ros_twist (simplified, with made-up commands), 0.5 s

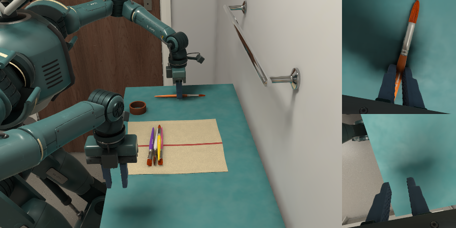R 306 -276 93, 1 1 -100, 100 0 1, 26. L 462 307 13, 2 1 -100, 4 -100 -1, 11. Base. Camera 451 -951 679, -2 86 -51, 100 0 -3

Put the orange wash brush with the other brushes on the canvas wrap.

right_twist: {linear: {x: 0.000, y: 0.000, z: 0.000}, angular: {x: 0.00, y: 0.00, z: 0.00}}
right_gripper: {position: 0.026}
left_twist: {linear: {x: -0.042, y: -0.096, z: 0.094}, angular: {x: 0.04, y: -0.05, z: -0.70}}
left_gripper: {position: 0.009}
cmd_vel: {linear: {x: 0.000, y: 0.000}, angular: {z: 0.000}}
